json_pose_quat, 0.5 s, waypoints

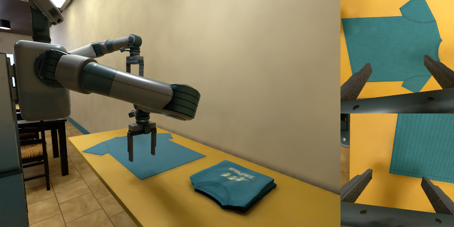R 404 -237 915, 0 0 -100, 100 1 0, 117. L 554 107 1263, -1 0 -100, -10 99 0, 124. Base. Camera -56 -977 1293, 64 75 -18, 76 -64 3
{"right": {"position": [0.404, -0.237, 0.915], "rotation": [0.001, 0.703, 0.711, 0.000], "gripper": 0.117}, "left": {"position": [0.554, 0.107, 1.263], "rotation": [0.006, 0.052, -0.999, -0.001], "gripper": 0.124}, "base": [0.000, 0.000, 0.000]}

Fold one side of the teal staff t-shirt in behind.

{"right": {"position": [0.405, -0.237, 0.906], "rotation": [-0.001, 0.705, 0.709, 0.000], "gripper": 0.107}, "left": {"position": [0.515, 0.147, 1.207], "rotation": [0.025, 0.187, -0.982, -0.003], "gripper": 0.114}}
